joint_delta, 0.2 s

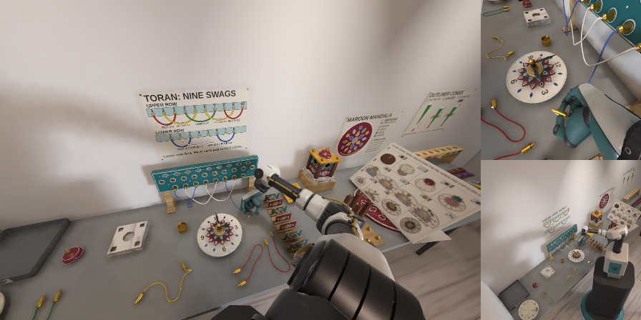R joints 2 56 88 86 -82 -10, 347 -430 68, -46 37 -81, 88 33 -35, 2, tips 17 34 106, 19 58 108, 7 45 63, -10 41 57, -22 41 51. Torso joints 417. Base. Head -45 35. Camera 56 -69 717, 58 -58 -58, -71 -71 0

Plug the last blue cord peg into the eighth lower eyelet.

R503499538425514737498t501505498i501493497m500500500r499502499l500501500 B500500500
